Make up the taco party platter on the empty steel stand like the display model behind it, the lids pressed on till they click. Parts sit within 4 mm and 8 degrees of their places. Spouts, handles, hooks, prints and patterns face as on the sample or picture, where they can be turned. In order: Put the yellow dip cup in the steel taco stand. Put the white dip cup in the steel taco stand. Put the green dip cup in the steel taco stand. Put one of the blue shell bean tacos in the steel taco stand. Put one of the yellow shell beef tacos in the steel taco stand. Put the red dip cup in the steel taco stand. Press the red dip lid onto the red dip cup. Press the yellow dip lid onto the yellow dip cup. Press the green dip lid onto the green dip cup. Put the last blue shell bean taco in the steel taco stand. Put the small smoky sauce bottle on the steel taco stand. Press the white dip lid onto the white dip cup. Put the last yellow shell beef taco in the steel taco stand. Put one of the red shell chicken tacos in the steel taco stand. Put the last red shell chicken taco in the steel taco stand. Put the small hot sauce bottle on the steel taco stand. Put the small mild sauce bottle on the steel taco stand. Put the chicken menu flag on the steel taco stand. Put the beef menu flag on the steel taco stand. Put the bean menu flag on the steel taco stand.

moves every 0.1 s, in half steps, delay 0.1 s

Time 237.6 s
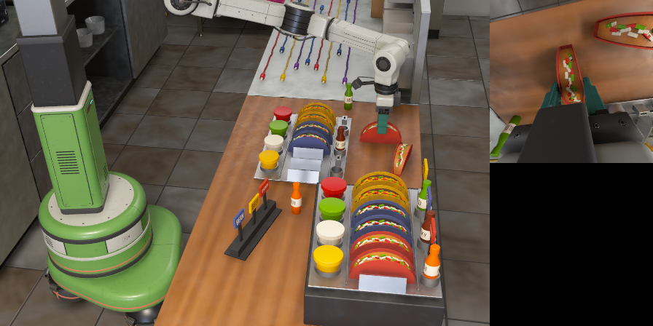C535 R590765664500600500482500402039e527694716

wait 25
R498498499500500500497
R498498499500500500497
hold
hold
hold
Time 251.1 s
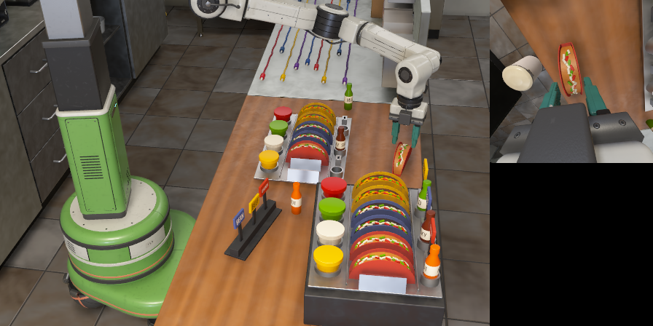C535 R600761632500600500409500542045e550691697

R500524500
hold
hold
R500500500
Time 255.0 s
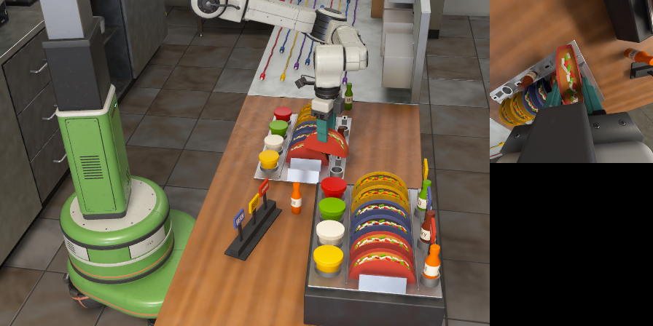C535 R539741618501600499455500411037e549693699

R439548517501458503500e490530509
R462564512499476502500e485544512
R483568507500488500500e485540507
R495556502e488530504
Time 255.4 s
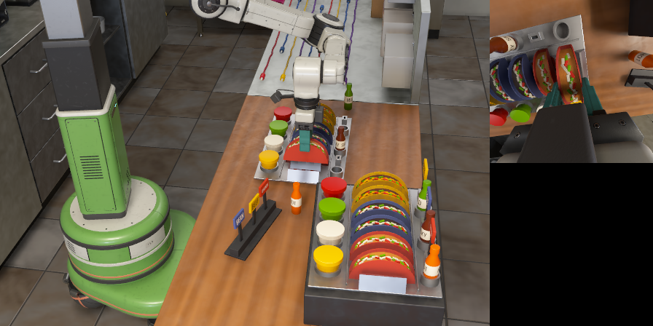C535 R528752621500600500480500402037e547699701

R498538499e492518504
R500518500
hold
hold
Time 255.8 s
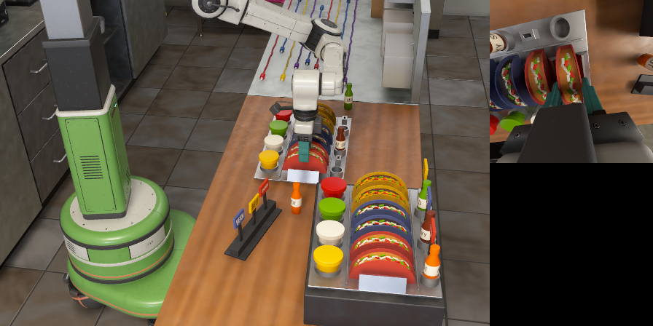C535 R528759621500600500481500402037e546703702

hold
R500502500
R500508500499500502500
R500510500
R500510500
R500508500
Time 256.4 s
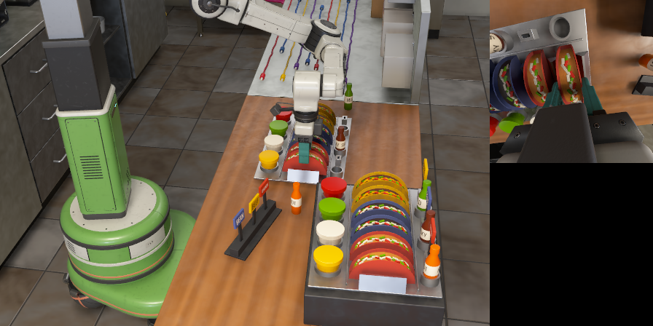C535 R528761621499600500481500402037e545705702

R500508500
hold
hold
hold
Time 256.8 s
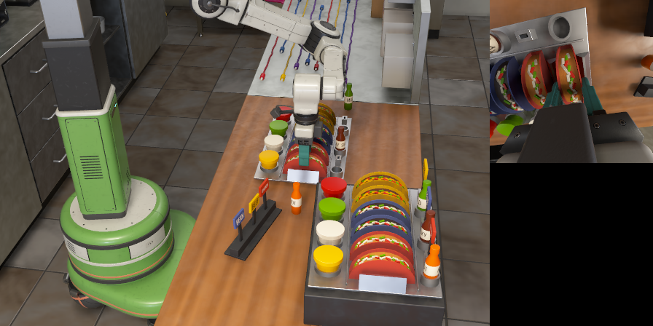C535 R528763621499600500481500402037e545705702

R498500499500500500508
hold
hold
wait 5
R500488500
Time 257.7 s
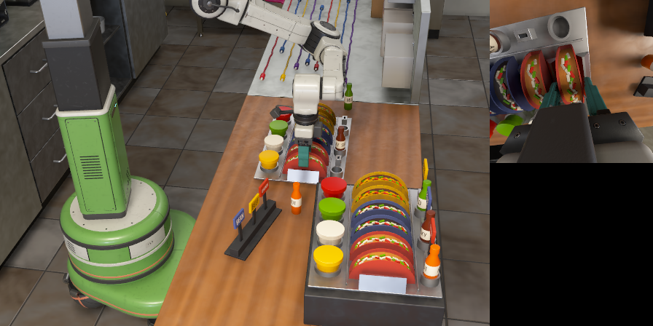C535 R527763621499600500481500402045e545705702

R500474500
R499460497
R497450490
R493448466
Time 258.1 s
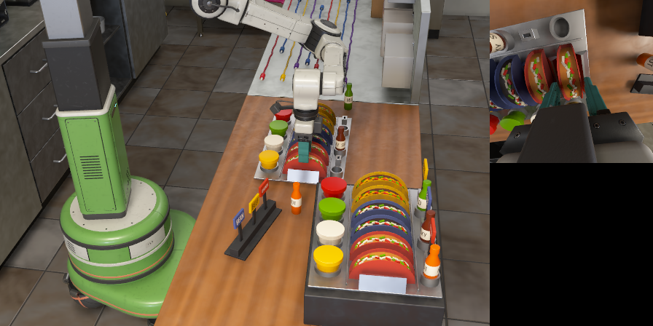C535 R527758621500600500481500402045e546703702

R487454439e510470429
R481462413e505468406
R479468395501500498500e494474390
R477474388e483478384
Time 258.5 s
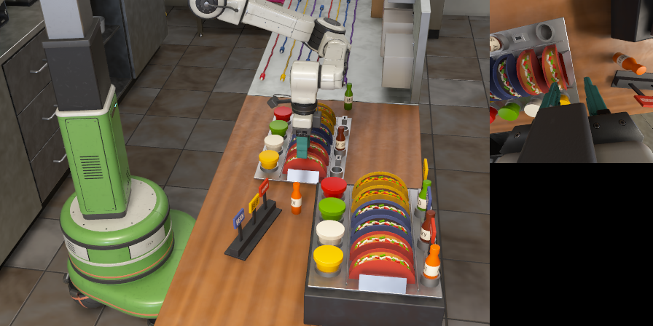C535 R525747606500600500481500402045e547696682

R477482390e478476393
R480496404e474484411
R484508425e475492432
R490516454
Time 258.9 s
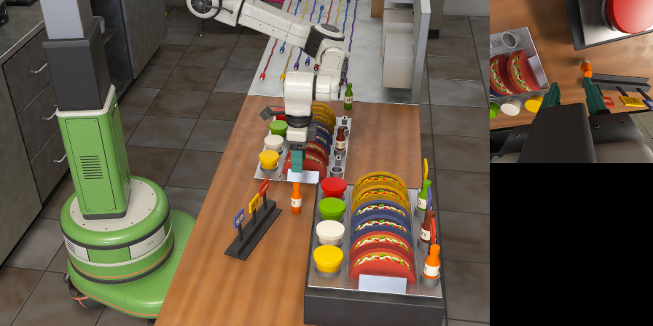C535 R520745584500600501481501402045e541693662

R497520478
hold
hold
R500500500
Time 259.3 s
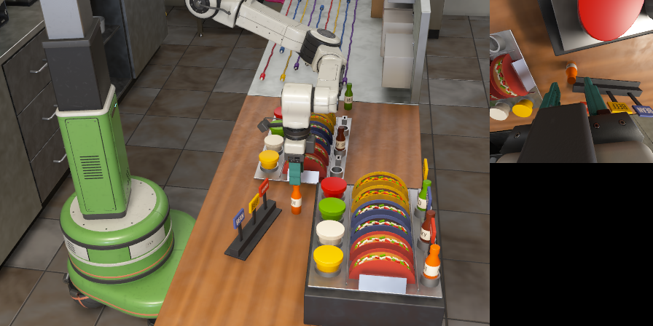C535 R519747580500600500481500402045e540693659

hold
R500502500500500500482
R499506502
R499514502
R500528500
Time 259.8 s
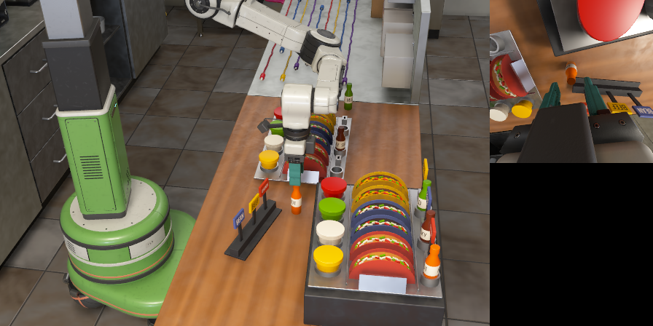C535 R519748579500600500481500402045e540694659

R500536500
R500532500
R500520500
R500510500
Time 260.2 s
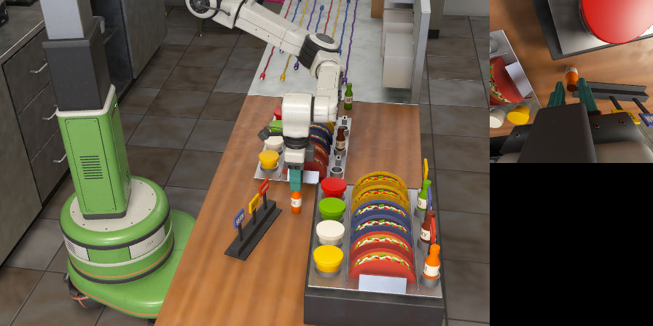C535 R519755580500600500481500402027e539698660

hold
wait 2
R500498500500500500487
hold
hold
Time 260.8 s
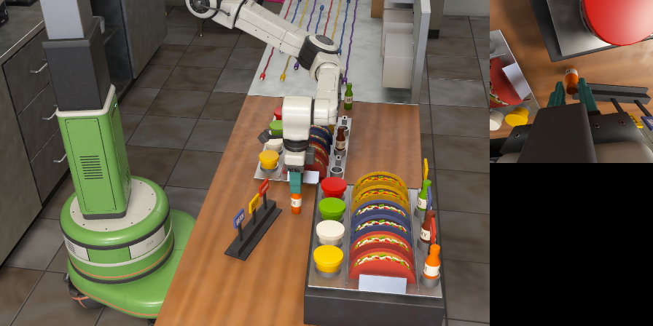C535 R519756580500600500481500402027e539698660

hold
hold
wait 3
R500488500
R501472504500502500500
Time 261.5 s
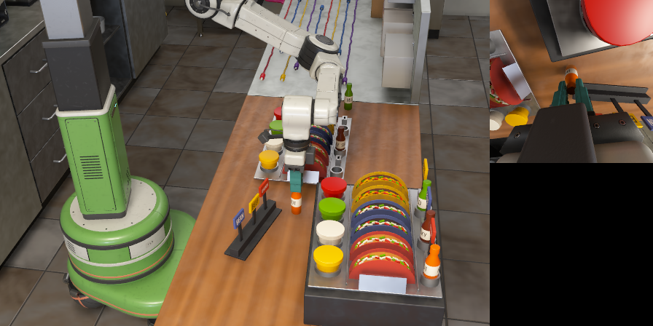C535 R519756580500600500481500402017e539698660

R500450519500508500500
R501436539500516500500e525470532
R509432567500528500500e535466557
R520436588500540500500e538470579
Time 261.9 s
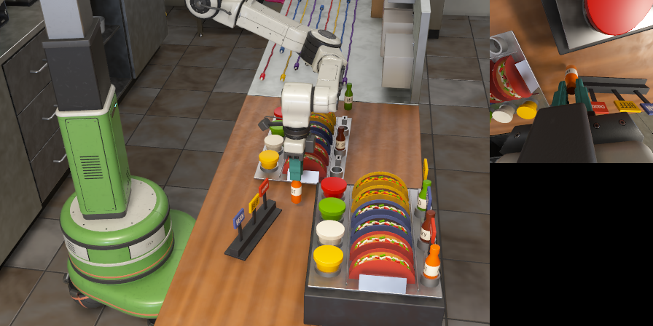C535 R519747584500600500475500403017e542694663

R538444598500548500500e536474593
R555452597502554501500e532468598
R574464587502558501500e525470598
R587478572502556501500e517476591
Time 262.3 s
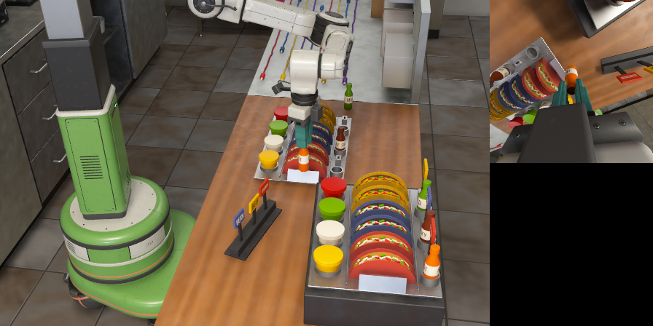C535 R527735603500600500444500417017e549688682

R590502552500548500500e508490568
R579526534500538500500e502502549
R557550520500526500500e497516527
R537562511500516500500
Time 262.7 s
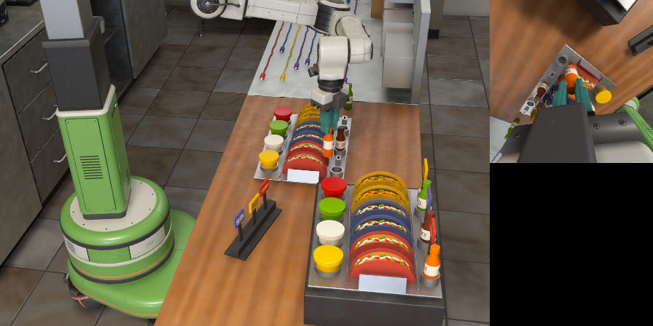C535 R545735615500600500419500442017e551685697

R518554504500508500500
R506534500
R501516498
hold
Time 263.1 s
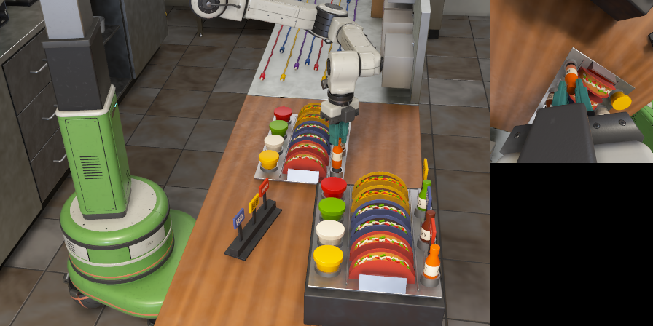C535 R550746617500600500414499448017e550690699

hold
hold
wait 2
R500502500
R499506502
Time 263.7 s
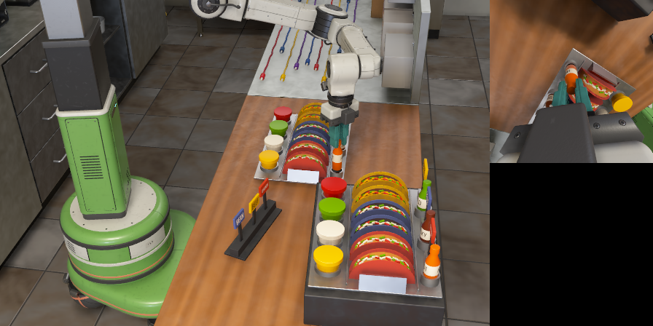C535 R550747616500600500414500448017e550691699

R499510502
R500510500
R500510500
R500510500
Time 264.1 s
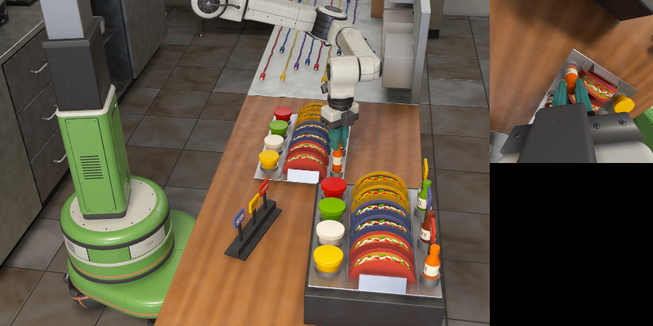C535 R550749617500600500414500448017e550692699

R500510500
R500508500
R498508499
R500508500
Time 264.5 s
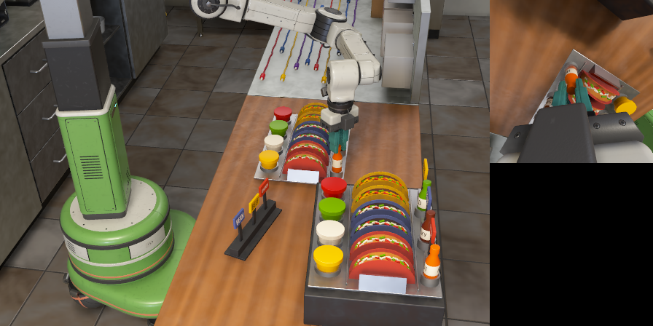C535 R550752617500600500414500448017e549694699

R500510500
R500508500
R500504500
hold
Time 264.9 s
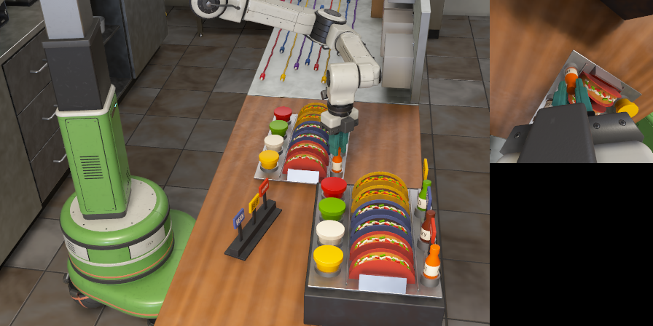C535 R550754616500600500414500448017e549695699

hold
R498500499500500500510
hold
hold
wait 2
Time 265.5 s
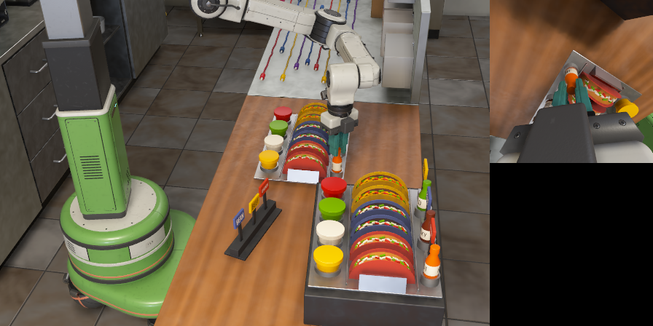C535 R550754616500600500414500448026e549695699

hold
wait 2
R500488500
R501474503
R501462509e507476505
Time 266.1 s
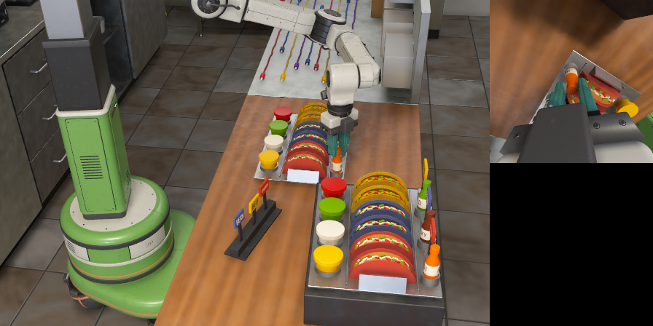C535 R550753616500600500414500448027e549695699

R504456520e507472515
R509460548e504476544
R516470575
R520478600
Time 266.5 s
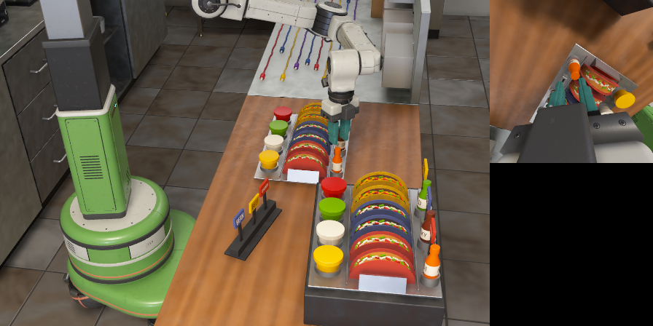C535 R551745622500600500414500448027e550690704

R522484613
R524490620502500501500e474492612
R526494621e466488609
R526494621e458490608
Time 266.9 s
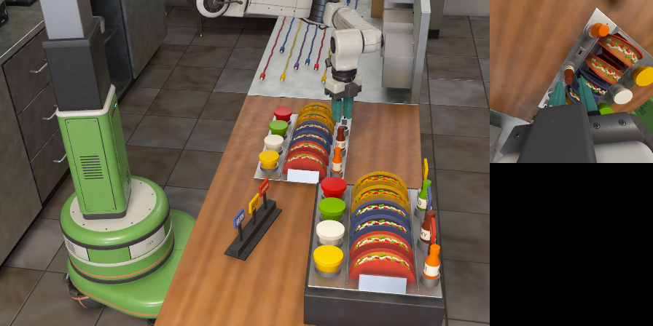C535 R557741648500600500414500448027e544688733

R524496620e449496603
R524498620e445494597
R524500620e441492590
R526502621e437492584
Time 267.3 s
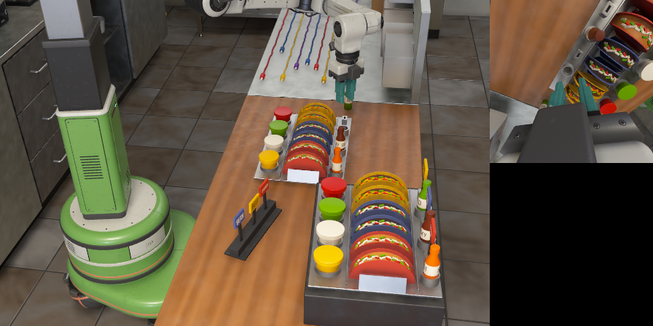C535 R562740674500600500414500448027e532687754

R525504619e436492575
R525506619e433494570
R525510617e437496559
R521516605e443500548
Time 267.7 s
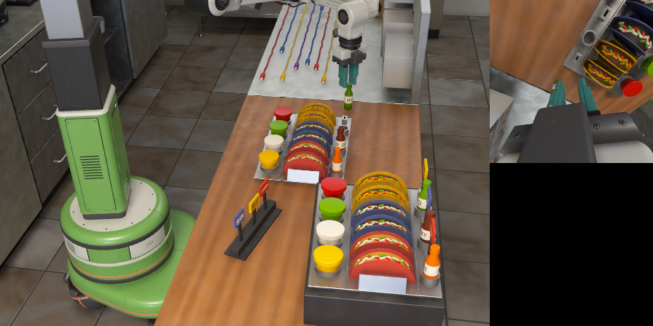C535 R567742697500600500414500448027e522686766

R517522584e457504532
R511524553
R505522527
R501514511
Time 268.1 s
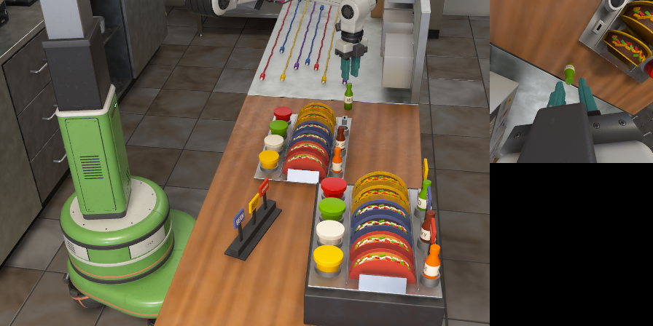C535 R570746715500600500414500448027e512686773

hold
hold
hold
hold
R501506498
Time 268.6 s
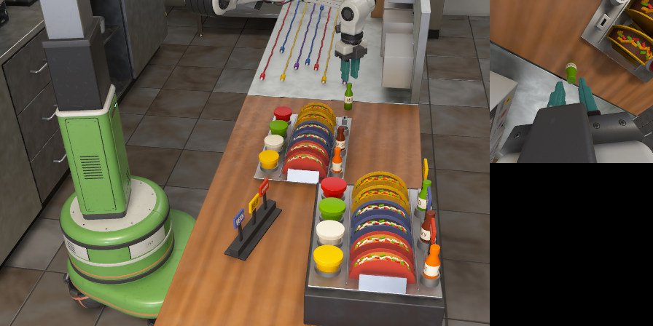C535 R571748717500600500414500448027e511687774

R501514498
R500528500
R500536500
R500532500
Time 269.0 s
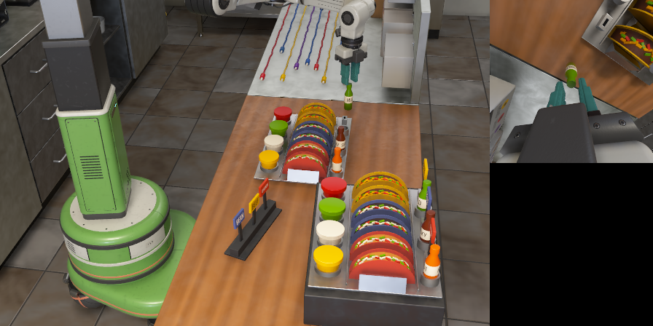C535 R571753716500600500414500448027e511691773

R500520500
R500508500
R500502500
hold
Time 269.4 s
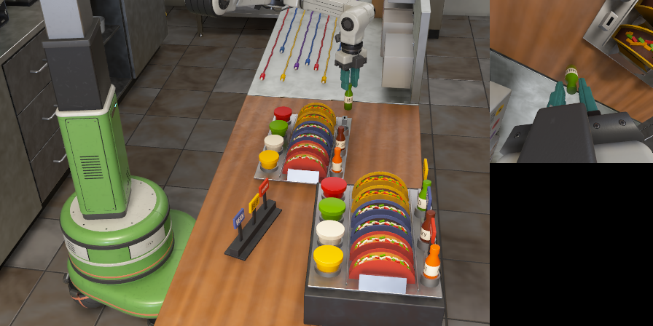C535 R571756716500600500414500448027e511692773

hold
R500500500500500500488
hold
hold
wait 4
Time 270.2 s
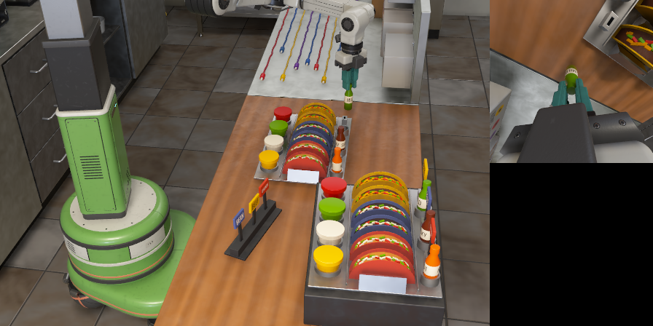C535 R571756716500600500414500448017e511692773

hold
R500498500500500500497
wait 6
R498484499
R499470497
R496454486500492500500e510474501
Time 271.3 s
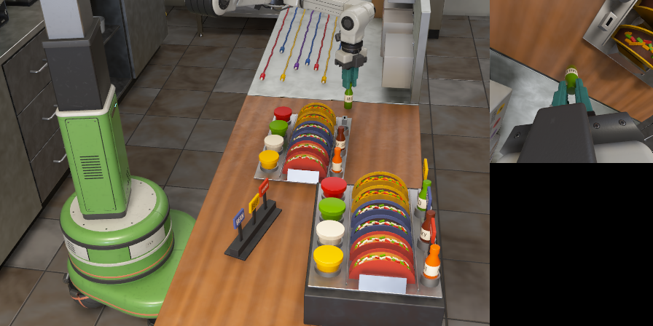C535 R571753716500600500414500448017e511691773

R492444468500482500500
R487446440500468500500
R482456418500454500500
R478468397500444500500e554502455
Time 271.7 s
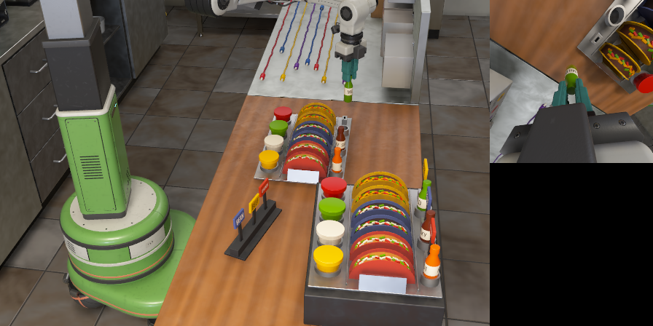C535 R569744707500600500425500434017e515687771

R475480388500438500500e560508443
R475492390500438500500e558516436
R478500399500442500500e552520435
R481512419499454502500e538522445
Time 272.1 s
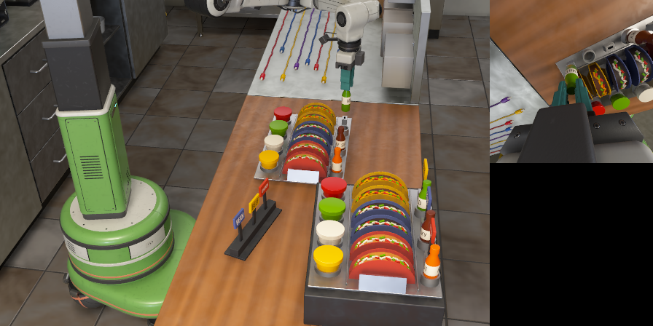C535 R564740684500600500460500408017e527689760

R487524440500466500500
R492528468500480500500
R496526486
R499514497498498499500
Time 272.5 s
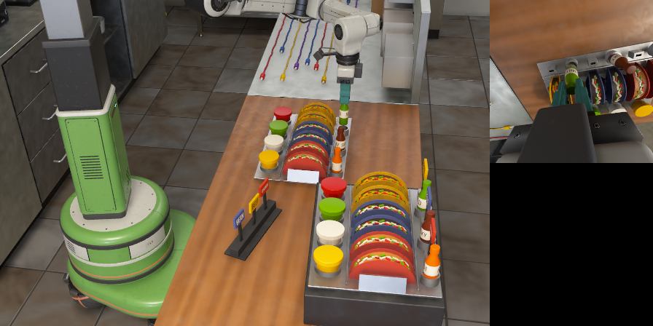C535 R561746673499600501481500402017e533695750

hold
hold
hold
R500500500
R500504500
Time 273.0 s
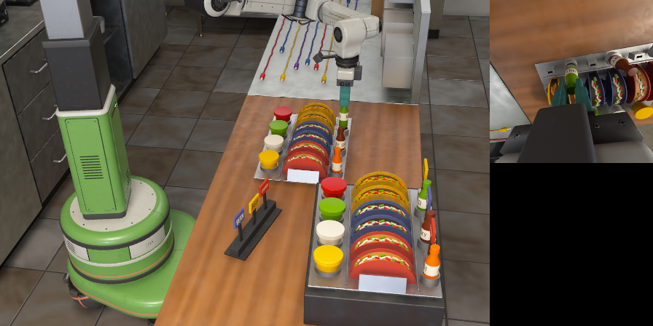C535 R561747673500600500481500402017e532695750

R500508500
R500510500
R500510500
R500510500
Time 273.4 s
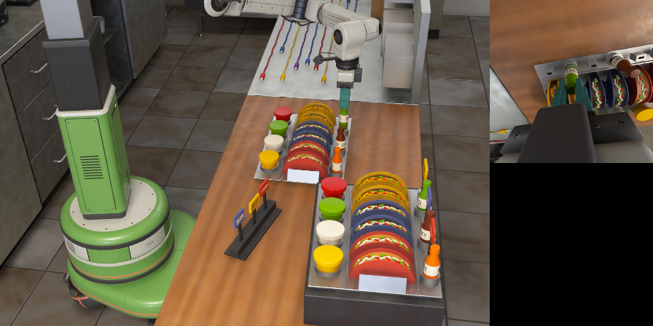C535 R561749673500600500481500402017e532696750

R500510500
R500510500
R498508499
R498508499
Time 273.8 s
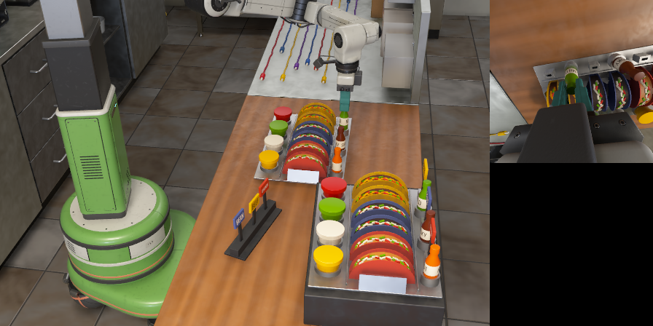C535 R562751673500600500481500402017e531698750

R500510500
R500510500
R500506500
hold
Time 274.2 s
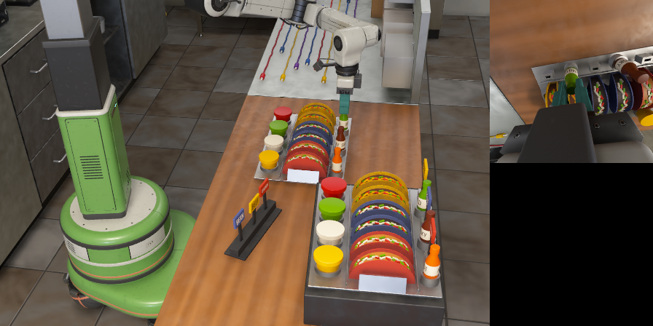C535 R561754673500600500481500402017e531699750

hold
hold
R500500500502500501510
hold
R500498500500500500500
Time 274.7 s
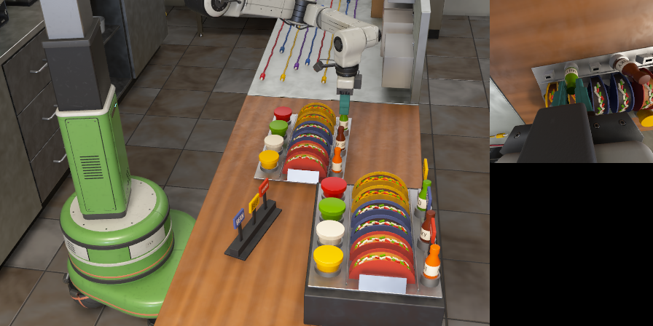C535 R561754673499600500481500402017e531699750

hold
hold
hold
hold
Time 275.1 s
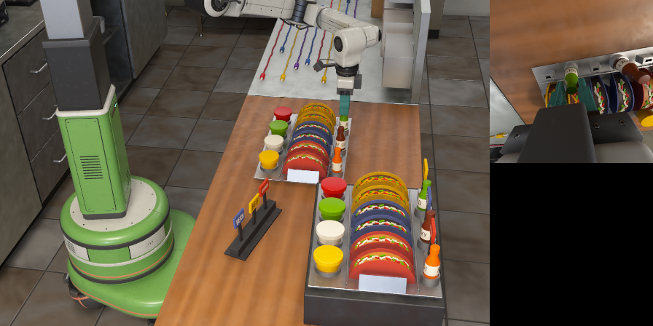C535 R561754673500600500481500402027e531699750

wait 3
R498486499
R498472499
R496462494500504500500e511476498
R489460483500508500500e517472493
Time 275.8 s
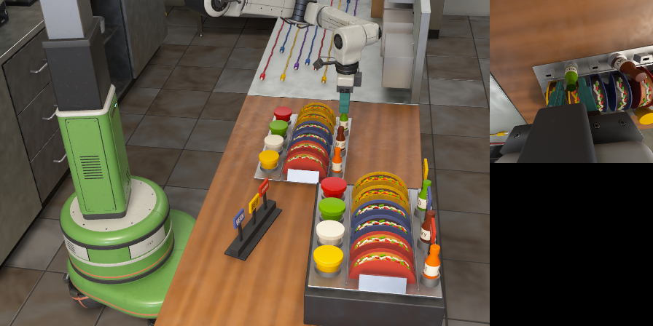C535 R561750673500600500481500402027e532697750

R476464464500520500500
R463470443500532500500
R450474419500544500500
R438478404500552500500
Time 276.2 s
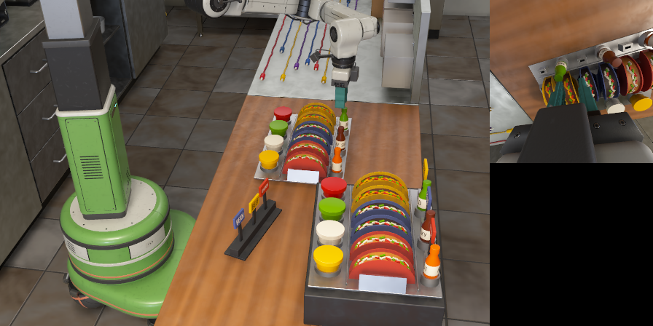C535 R555743663500600500464500407027e539693741

R430484395500556500500e545486406
R429488393500558500500e543484394
R430490391500560500500e537488388
R430490391499560502500e529490381
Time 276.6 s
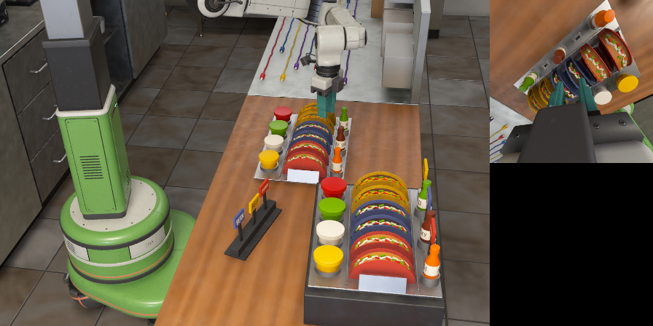C535 R543740644500600501433501426027e546690725

R430492391499558502500e521488378
R429494393498558499500
R429494393498560499500
R430496391498560499500
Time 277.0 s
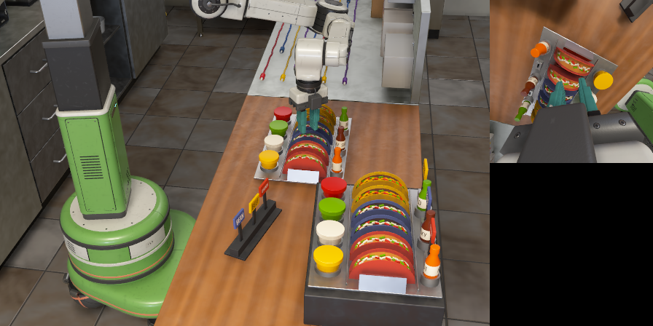C535 R526738618500600500405500468027e551688692

R430498391500558500500e482488375
R430500391500558500500e473482376
R431504394497558501500e464488384
R435508401497554501500e458494395
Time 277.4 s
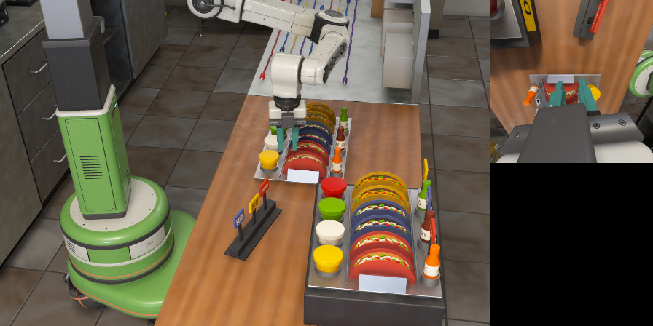C535 R510738594500600501401500512027e545685665

R447512416498546499500e459496412
R457516434498536499500e464498433
R474520459500522500500
R486520478500512500500
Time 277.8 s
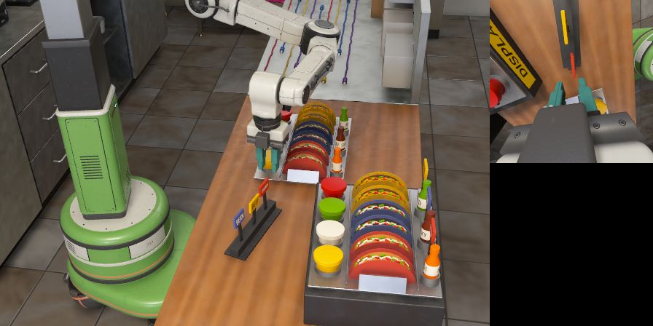C535 R500740579500600500408500540027e538684652

R496514492
hold
hold
hold
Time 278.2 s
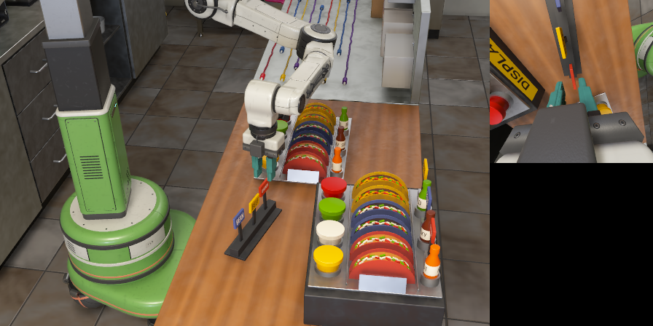C535 R499743576500600500411500545027e536685649

R500508500500500500493
R498518499
R498534499500502500500
R500542500
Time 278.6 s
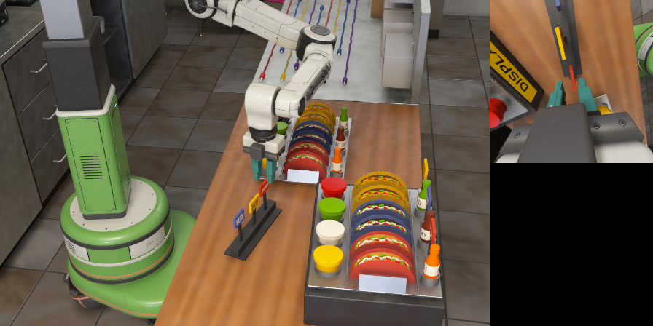C535 R498746576500600500411500545027e536686649

R500538500
R500524500
R500512500
hold
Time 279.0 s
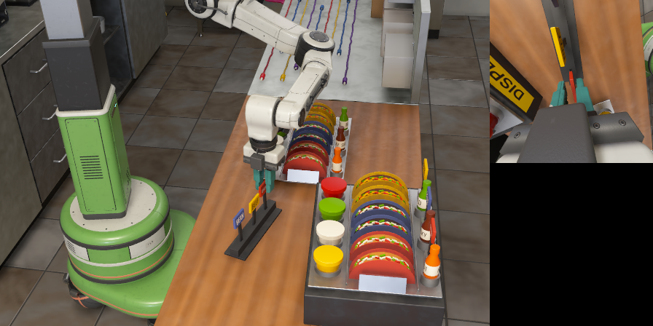C535 R498753576500600500411500546020e535691649

hold
hold
R500498500500500500480
hold
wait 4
